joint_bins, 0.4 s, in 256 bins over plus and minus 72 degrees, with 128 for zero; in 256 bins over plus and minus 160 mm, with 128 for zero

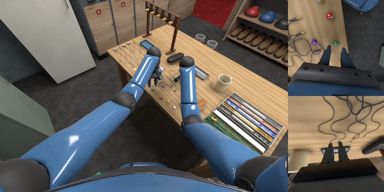R joints 1 32 82 -21 -88 37, 695 -310 53, 40 -37 -84, 68 74 0, 18. L joints -26 53 47 3 -104 40, 630 -61 45, -8 -2 -100, -24 97 0, 33. Torso joints 622. Camera 102 -1 686, 56 -1 -83, -1 -100 0

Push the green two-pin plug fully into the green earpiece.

132 134 114 114 137 145 50 128 129 126 129 128 130 90 128
